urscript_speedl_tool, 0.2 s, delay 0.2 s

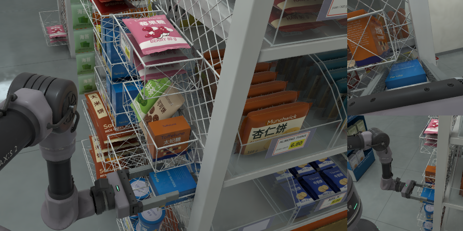R 50 742 605, 92 0 39, 39 0 -92, 86. Camera 1045, 6 65 76, 100 -9 0

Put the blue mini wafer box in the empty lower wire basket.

speedl(in_tool([-0.019, -0.002, 0.001, 0.00, 0.00, 0.00]), a=5)
rq_move(65)
